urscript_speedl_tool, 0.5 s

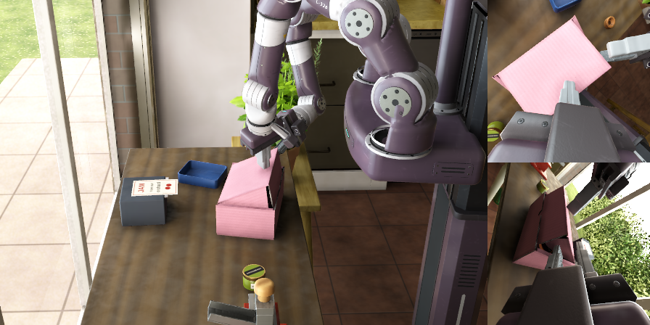R 72 738 1461, -55 23 -80, -44 -90 5, 30. L 49 716 1345, 5 94 34, 80 -25 55, 0. Base. Camera 871, 0 47 88, 100 0 0

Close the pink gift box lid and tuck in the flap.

speedl(in_tool([-0.105, 0.064, -0.010, 0.04, 0.00, -0.03]), a=5) # right
rq_move(174) # right
speedl(in_tool([-0.028, 0.010, 0.049, 0.00, 0.00, 0.00]), a=5) # left
rq_move(255) # left
set_base([0.000, 0.000, 0.000])
